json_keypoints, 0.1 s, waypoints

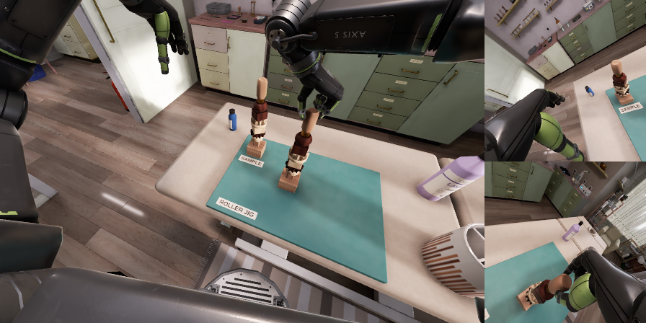R 512 -108 348, -1 0 -100, 17 -99 0, 17, tips 15 25 124, 15 68 125, 6 45 63, -10 42 56, -22 41 51. L 533 248 456, 0 0 -100, -100 0 0, 96, tips 15 12 123, 21 -106 124, 4 -106 125, -13 -107 122, -28 -104 102. Camera 99 14 630, 62 10 -78, 16 -99 0
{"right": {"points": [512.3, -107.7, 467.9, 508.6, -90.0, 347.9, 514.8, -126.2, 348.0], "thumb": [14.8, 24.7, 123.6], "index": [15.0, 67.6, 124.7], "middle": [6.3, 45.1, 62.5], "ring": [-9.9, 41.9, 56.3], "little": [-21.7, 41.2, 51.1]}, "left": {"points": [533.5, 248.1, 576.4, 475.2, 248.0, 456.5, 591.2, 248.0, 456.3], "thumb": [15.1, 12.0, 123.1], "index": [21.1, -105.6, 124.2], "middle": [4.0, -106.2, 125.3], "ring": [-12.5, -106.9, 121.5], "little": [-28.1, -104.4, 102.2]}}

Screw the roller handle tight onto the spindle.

{"right": {"points": [512.1, -107.6, 466.9, 510.6, -96.4, 346.9, 511.6, -117.5, 346.8], "thumb": [17.4, 42.6, 119.2], "index": [17.6, 50.5, 119.8], "middle": [6.3, 44.3, 63.0], "ring": [-9.9, 42.4, 55.9], "little": [-21.5, 41.6, 51.1]}, "left": {"points": [532.9, 249.0, 576.5, 474.7, 248.7, 456.6, 590.7, 248.8, 456.4]}}
